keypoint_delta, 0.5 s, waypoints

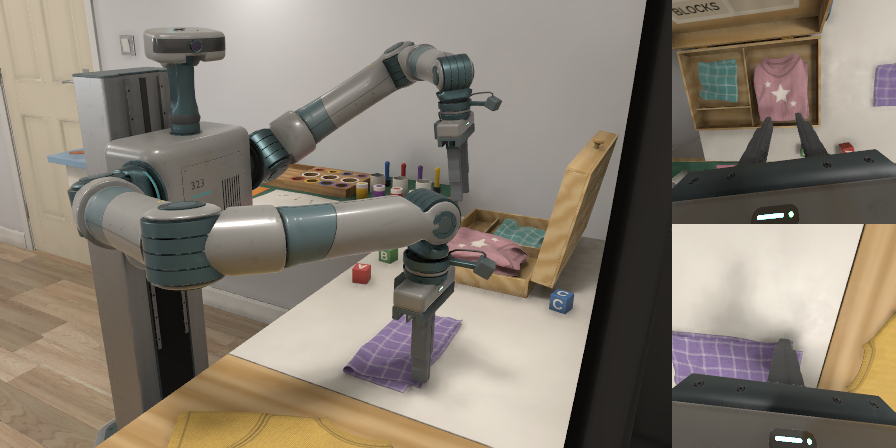R 128 530 793, -1 100 0, -52 0 -86, 0. L 272 370 1254, 12 99 2, -43 8 -90, 43. Base. Camera 549, 0 33 94, 100 1 0

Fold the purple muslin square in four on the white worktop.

R490505485501500499501500499 L500500500 B500500500
